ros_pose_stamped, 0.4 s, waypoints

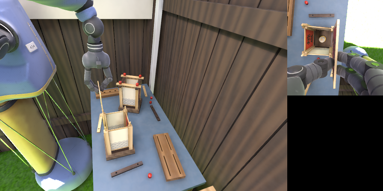R 502 -350 1239, -6 -7 -100, -99 -12 6, 0, tips 0 -12 176, 15 9 177, -15 10 178. Base. Camera 574 -946 1626, 19 78 -60, 98 -21 5
pose: {position: {x: 0.5019, y: -0.3497, z: 1.2391}, orientation: {x: 0.747, y: -0.663, z: 0.002, w: 0.045}}
gripper: {position: 0.0000}
thumb: {thumb_x: 0.0000, thumb_y: -0.0120, thumb_z: 0.1758}
index: {index_x: 0.0152, index_y: 0.0094, index_z: 0.1767}
middle: {middle_x: -0.0152, middle_y: 0.0096, middle_z: 0.1778}
base: {forward: 0.0000, left: 0.0000, turn_left: 0.000}

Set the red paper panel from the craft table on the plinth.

pose: {position: {x: 0.5009, y: -0.3503, z: 1.2307}, orientation: {x: 0.747, y: -0.663, z: 0.000, w: 0.047}}
gripper: {position: 0.0001}
thumb: {thumb_x: 0.0000, thumb_y: -0.0022, thumb_z: 0.1713}
index: {index_x: 0.0152, index_y: -0.0016, index_z: 0.1717}
middle: {middle_x: -0.0152, middle_y: 0.0010, middle_z: 0.1743}
base: {forward: -0.0001, left: 0.0001, turn_left: 0.000}
